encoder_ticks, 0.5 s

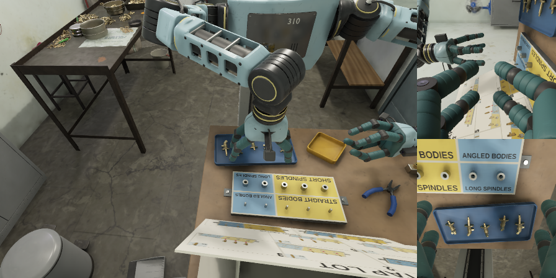R joints 113 17 -108 75 -60 90 -38, 499 -62 148, -13 0 -99, 2 -100 0, 112, tips 19 -64 131, 19 64 131, -19 64 131, -19 -64 131. L joints 66 78 -90 104 4 57 64, 442 175 129, 14 -99 0, 0 0 -100, 15, tips 19 16 131, 19 -16 131, -19 -16 131, -19 16 131. Torso joints 635. Base. Camera 845 -124 567, -67 -11 -74, -10 99 -6
3333,2242,815,2897,1367,3074,1613,112,19,-64,131,19,64,131,-19,64,131,-19,-64,131,2798,2935,1023,3226,2091,2698,2774,15,19,16,131,19,-16,131,-19,-16,131,-19,16,131,635,0,0,2048

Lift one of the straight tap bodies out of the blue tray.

3342,2320,869,3130,1249,2985,1318,70,19,-41,131,19,42,131,-19,42,131,-19,-42,131,2798,2934,1024,3226,2091,2697,2774,15,19,15,131,19,-16,132,-19,-16,132,-19,15,131,635,0,0,2048
